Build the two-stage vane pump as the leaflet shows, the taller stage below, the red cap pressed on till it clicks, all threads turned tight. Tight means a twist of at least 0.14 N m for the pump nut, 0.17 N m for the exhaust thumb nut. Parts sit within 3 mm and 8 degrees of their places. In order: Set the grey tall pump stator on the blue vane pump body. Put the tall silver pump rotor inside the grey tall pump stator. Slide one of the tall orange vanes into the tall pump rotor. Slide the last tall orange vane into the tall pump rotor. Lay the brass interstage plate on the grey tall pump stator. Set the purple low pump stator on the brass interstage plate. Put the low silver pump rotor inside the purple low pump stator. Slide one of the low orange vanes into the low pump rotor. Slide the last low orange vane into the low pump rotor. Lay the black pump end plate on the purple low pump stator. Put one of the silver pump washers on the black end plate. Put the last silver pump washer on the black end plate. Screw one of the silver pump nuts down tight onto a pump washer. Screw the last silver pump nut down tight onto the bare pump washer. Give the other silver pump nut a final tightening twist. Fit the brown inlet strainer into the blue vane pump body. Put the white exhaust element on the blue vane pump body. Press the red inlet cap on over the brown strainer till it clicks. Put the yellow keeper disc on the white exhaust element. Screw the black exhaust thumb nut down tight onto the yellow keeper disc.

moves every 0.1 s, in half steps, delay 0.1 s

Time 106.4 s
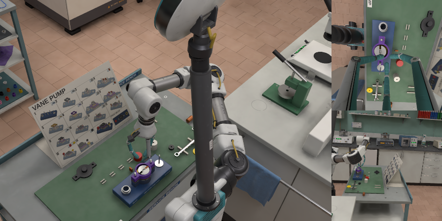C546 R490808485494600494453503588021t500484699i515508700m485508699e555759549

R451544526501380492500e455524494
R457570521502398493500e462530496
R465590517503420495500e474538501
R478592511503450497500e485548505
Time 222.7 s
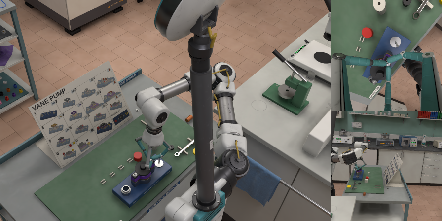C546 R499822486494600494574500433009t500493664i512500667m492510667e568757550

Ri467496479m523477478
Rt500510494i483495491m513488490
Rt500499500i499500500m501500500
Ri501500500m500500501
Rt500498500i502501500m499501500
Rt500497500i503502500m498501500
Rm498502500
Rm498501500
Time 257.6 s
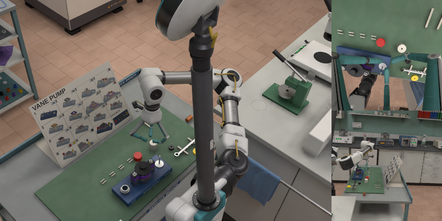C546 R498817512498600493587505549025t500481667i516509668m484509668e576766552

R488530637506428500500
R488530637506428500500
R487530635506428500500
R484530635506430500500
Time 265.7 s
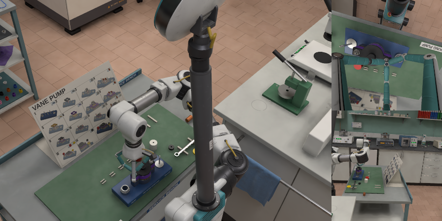C546 R484819470500600500416500446011t500488667i510506667m490505667e532763542

R500500497
R502502496
R503504497
R502506496
R500510497
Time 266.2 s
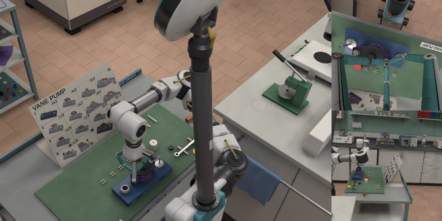C546 R485819470500600500416500446011t500488667i510506667m490505667e532763542

R500510497
R500508497
hold
hold
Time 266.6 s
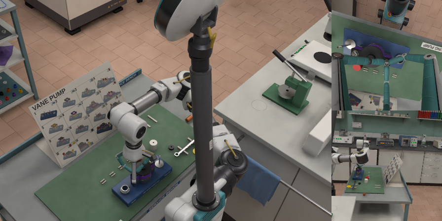C546 R485821470500600500416500446011t500488666i510506668m490505667e532764542

hold
R500498497508500494500t500502499i497498498m503499498
R500498497514508488500
R500498497515548490500
R500498497512596498500t500501500e497468490
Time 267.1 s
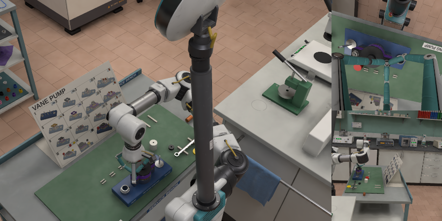C546 R485821470503600503416504446010t500489666i510506667m490506667e530763541

R500498497510632505500
R500498497511648509500m502498499e518462500
R500498497509654511500t500502499i496499499m503498499e520456496
R500498497509656511500
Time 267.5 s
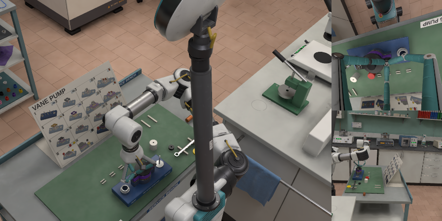C546 R485821470506600506400506505010t500488667i510505667m490506667e529758539

R502498499509656511500t500503498i496499498m504497498
R502500499509656511500e522458495
R500500497509658511500i495498498
R500498497509658511500e523452490
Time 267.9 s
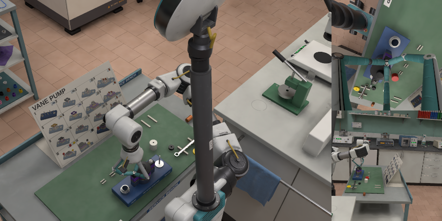C546 R485821470506600506439499579010t500489666i510506667m490505667e531750538

R500498497509658511500
R500498497509658511500
R500498497511656509500e520452486
R502498496511656509500
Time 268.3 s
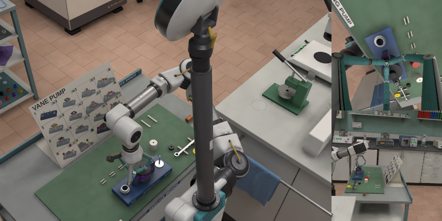C546 R485821470506600506522493597009t500489666i509505667m490505667e534743536

R500498497509656511500e523448481
R500500497509658511500
R500498497509658511500
R500498497509658511500e521448472
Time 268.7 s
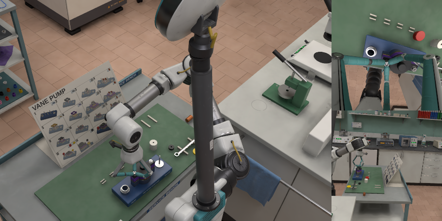C546 R485821470506600506589492545009t500489666i509505667m490505667e537734532

R500498497511658509500
R500498497511656509500e521440463
R500500497511656509500
R500500497509656511500
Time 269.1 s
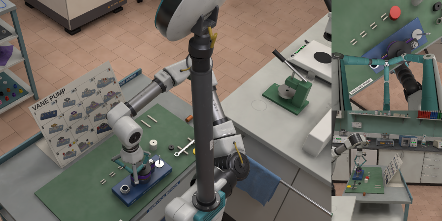C546 R485821470506600506591497460009t500489666i509505667m490505667e540725527

R500498497509658511500
R499498498509658511500e515462469
R499498498511658509500e508478482
R499500498511648509500t500502499i497499498m503498498e507484486
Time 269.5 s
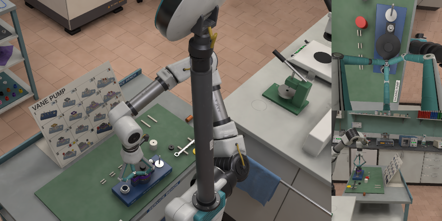C546 R485821470506600506528504404010t500489666i509505667m490505667e543716521

R499498498508608506500t500501500i499500500m501499500
R500498497504562505500t500499500i501500500m499500500
Rt500498500i501500500
Ri501501500m498501500
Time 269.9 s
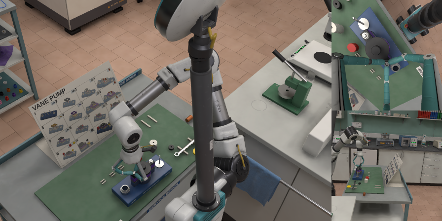C546 R485821470506600506463508408011t500488666i510506668m490505667e543713518

Rt500499500
R500498497500492500500t500501500
R500494497497454497500t500501500
R500490497495410494500t500500501i501501500
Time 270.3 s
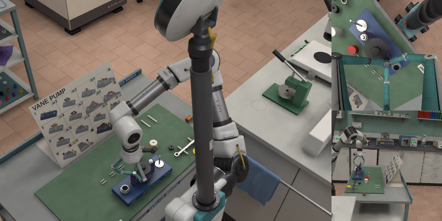C546 R485821470506600506460508409014t500487666i511506668m488506667e544713518

R500490497494378492500m499501500
R500492497492362491500t500499501
R500494497492358491500t500499500e484556543
R499494498492356491500t500499500
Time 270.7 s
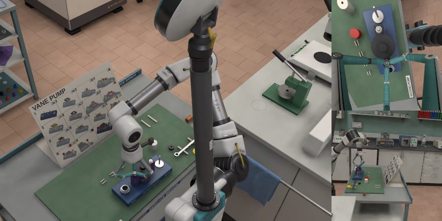C546 R485820470506600506516505401016t500487667i512507668m487507667e542720524

R500494497492354491500
R500494497492354491500e485556534
R500496497492354491500
R500496497492354491500
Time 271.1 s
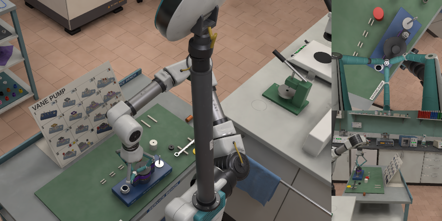C546 R485819470506600506583498444016t500486667i512507668m487507667e539729530

R500496497492354491500e485552526
R500496497492354491500
R500498497492354491500
R500498497491354489500e486550520
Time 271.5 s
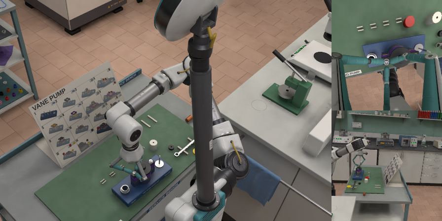C546 R485819470506600506597493521016t500486667i512507668m487507667e536737534

R500498497491354489500
R500498497492354491500
R499498496492354491500e487548516
R500498497492354491500
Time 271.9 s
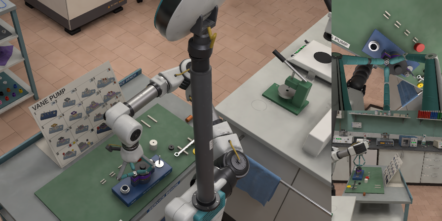C546 R485819470506600506551491586016t500486667i512507668m487507667e533745537

R500498497491354489500e488548513
R500498497491354489500
R500498497491354489500e491542511
R500500497492354491500
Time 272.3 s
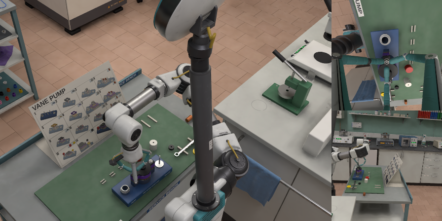C546 R485819470506600506472496596016t500486667i512507668m487507667e530752538

R500500497492354491500e500516506
R500498497492352491500e502512506
R500496497492352491500e503506503
R500498497492360491500e507502505
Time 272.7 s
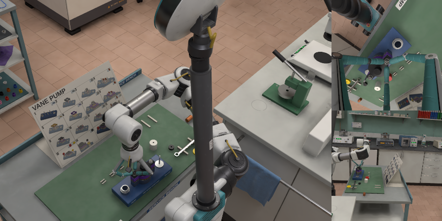C546 R485819470506600507411502545016t500486667i512507668m487507667e529756539

R500500497494400492500
R500498497496444495500e507496502
hold
R499498496500492500500
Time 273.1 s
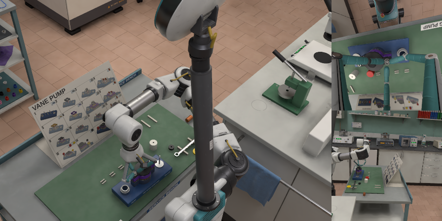C546 R485819470506600506401507485016t500486667i512507668m487507667e529756539

hold
hold
R500498497
R500500497
R500504497
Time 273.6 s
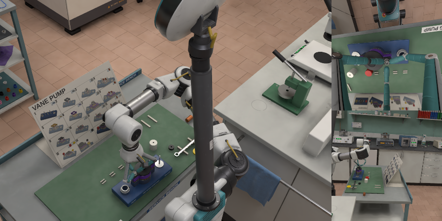C546 R485819470506600506402507481016t500486667i512507668m487507667e529755539

R499506496t500505500i495497499m504498500
hold
Rt500505500i496497500m504498500
Rt500505500i500500501m504498500
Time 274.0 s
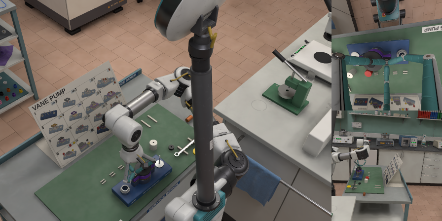C546 R485820470506600506402507481008t500490667i509505667m490506667e529756539

Rm501500500
Rt500500499i498499499m502499499
Rt500502498i495497497m505496497
Rt500503497i494497496m505496496
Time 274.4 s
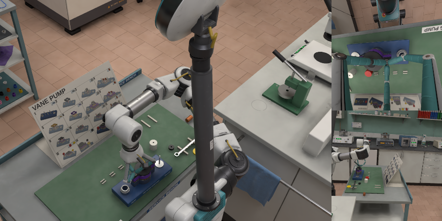C546 R485820470506600506402507481007t500492667i509505668m491506668e529756539

R500500497501524502500i495497497
R500500497504568505500
R500498497506608508500e517470499
R500498497509632508500i495498498
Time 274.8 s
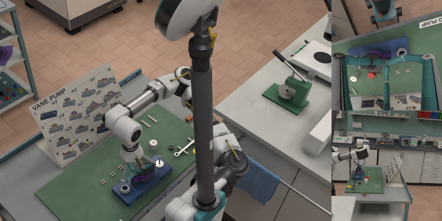C546 R485820470506600506400506501007t500491666i508505667m490505668e529755539

R500498497509642508500e523456496
R500498497508644509500
R500498497509646511500
R500500497509646511500e522458492
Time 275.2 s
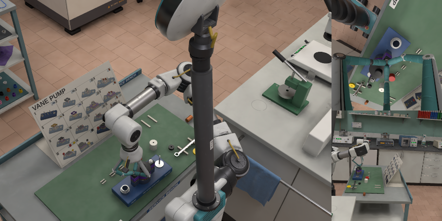C546 R485820470506600506430500571007t500492666i508505667m490506668e532748537

R500500497509646511500
R502498496509646511500
R502500496508646509500t500502500i495497497m506496497e521454485
R502500496509646508500
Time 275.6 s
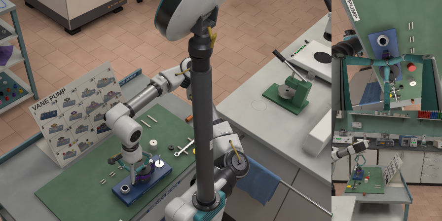C546 R485820470506600506504494600007t500492666i508505668m490506668e534741535

R502500496509646508500
R502500496511648509500e519452479
R500500497509648511500
R500500497511646509500e522448473
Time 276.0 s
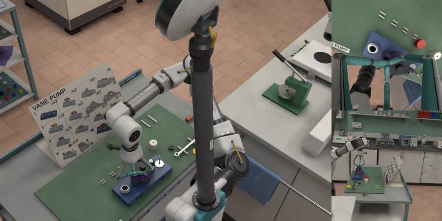C546 R485820470506600506576491565007t500492666i509505668m491506668e537733532

R500500494511646509500
R499500496511646509500i493497496
R499500496511646509500e520446465
R499500496509646511500
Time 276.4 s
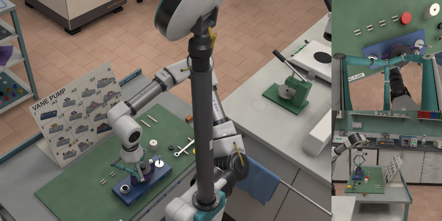C546 R485820470506600506599495489007t500492666i509505668m491506667e540725527

R499500496509646511500e520444456
R499500496509646511500e515460469
R499500496509646508500e507478481
R500500497509646508500e505492493
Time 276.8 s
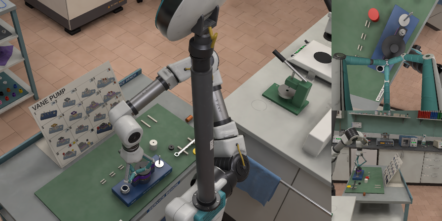C546 R485820470506600506560502420007t500492667i509505668m491505667e543716520

R499500498509646508500e501500502
R500500497511646509500
R500500497508622509500t500501500i496499498m502499499
R500500497505580506500t500500499i500500501m501500500
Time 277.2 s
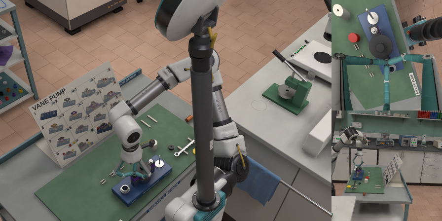C546 R485820470506600506483507402007t500491667i509505668m491505667e543714518

Rt500499500i501501500m499501500
Rt500498500i502501500m498501500
Rt500497500i503502500m497501500
Rt500496500i503502500m497502500
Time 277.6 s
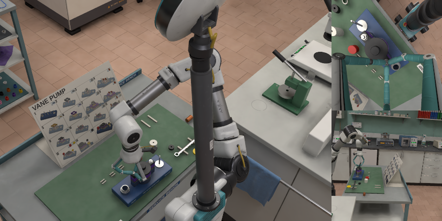C546 R485820470506600506459508409010t500490667i510506668m490506667e544711516

Rt500497500
Rm499501500
R500496497499476498500
R500492497496432495500
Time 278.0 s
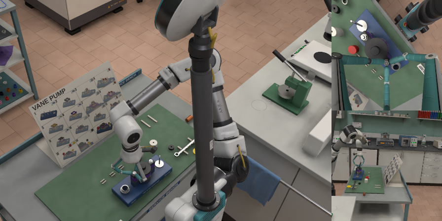C546 R485820470506600506460508409016t500486667i513507668m487507668e544711516

R500492497494392492500t500499501
R499494498492368491500
R499496498492358491500
R500496497492356491500e484558546
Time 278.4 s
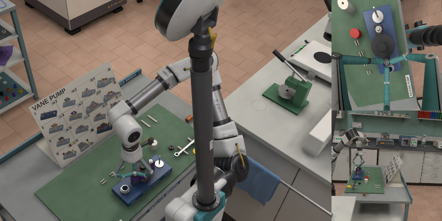C546 R485819470506600506516505401017t500485668i513507668m487507668e543717522

R500498497492354491500
R500498497492354491500
R500498497492354491500e483558536
R500498497492354491500
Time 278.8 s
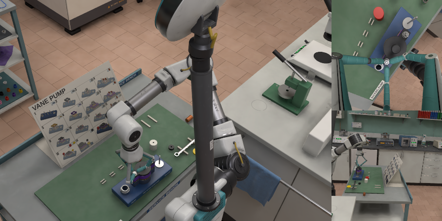C546 R485819470506600506583499444017t500485668i513507668m487507668e540726528

R500498497492354491500e485554529
R500498497492354491500
R500498497492354491500e485552523
R500498497491354489500
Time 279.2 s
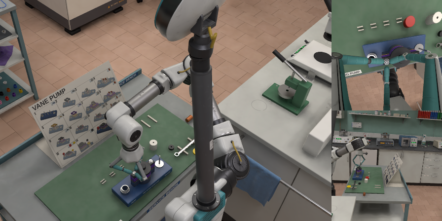C546 R485819470506600506597493522017t500485668i513507668m487507668e537735533

R500498497491354489500e486550520
R500498497492354491500
R500498497492354491500
R500500497492354491500e486548515
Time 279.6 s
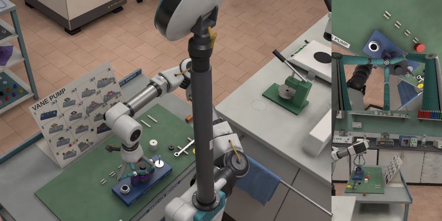C546 R485819470506600506550492586017t500485668i513507668m487507668e534743536

R500500497491354489500
R500498497491354489500
R500498497491354489500e488544510
R500498497492354491500
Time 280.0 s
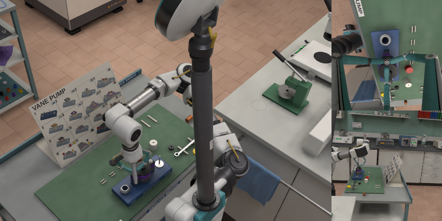C546 R485819470506600506472496596017t500485668i513507668m487507668e531751538

R500498497492354491500
R499498496492354491500e497520505
R500498497491354489500e501512504
R500498497492354491500
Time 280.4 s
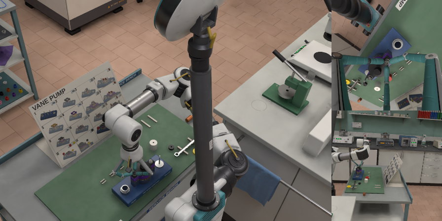C546 R485819470506600506411502545017t500485668i513507668m487507668e529757539

R500498497492378491500e497524505
R500500497495420494500
hold
hold
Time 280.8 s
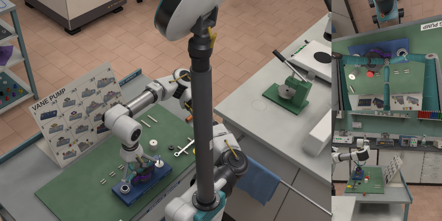C546 R485819470506600506401507485017t500485668i513507668m487507668e528759539

hold
hold
R500502497
R500506497t500503500i497499500m502499500
Rt500505500i495497500m504497500
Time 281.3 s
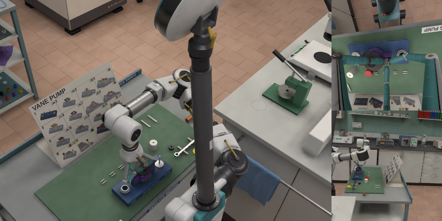C546 R485819470506600506402508481017t500485668i513507668m487507668e528759539

Rt500505500m504497500
Rt500505500i495497500m504498500
Rt500501500i499500500m501500500
Rt500502498i496498498m504498498
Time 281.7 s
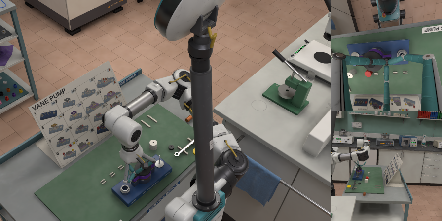C546 R485820470506600506402508481008t500491668i509505668m490505668e528760539

R500500497501508502500t500503497i495497496m505497496
R500500497504546505500
R500500497505588506500e517474501
R500498497508622509500
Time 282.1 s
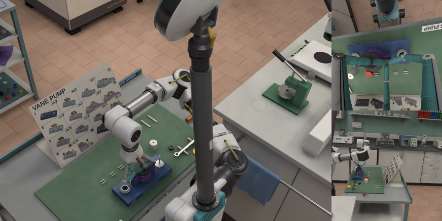C546 R485820470506600506401507488007t500492667i509505667m490505667e528759539

R500498497508638509500
R500498497508644509500
R500498497508646509500e519460494
R500498497511646509500
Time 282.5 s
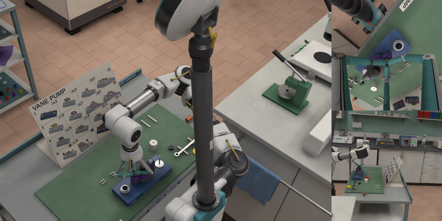C546 R485820470506600506417502556007t500492666i509505667m490505668e530753538

R502498496511646509500
R502498496509646511500e521458490
R502498496509646511500
R502498496509646511500
